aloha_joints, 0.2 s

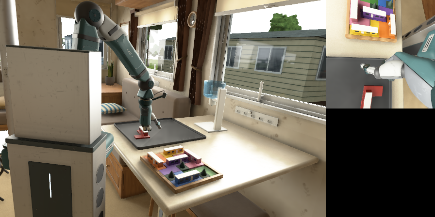R joints 44 -1 140 41 140, 304 -224 80, 61 -5 -79, -79 6 -61, 0, tips 69 36 113, 21 41 116, 5 34 71. Torso joints 474. Base. Camera -710 -370 449, 97 8 -25, 10 -99 7
[0.773, -0.016, 2.440, 0.709, 2.448, 0.00, 0.069, 0.036, 0.113, 0.021, 0.041, 0.116, 0.005, 0.034, 0.071, 0.474, 0.000, 0.000, 0.000]

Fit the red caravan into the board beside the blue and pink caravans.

[0.601, 0.043, 2.373, 0.717, 2.410, 0.00, 0.069, 0.036, 0.113, 0.021, 0.041, 0.116, 0.005, 0.037, 0.068, 0.474, 0.000, 0.000, 0.001]
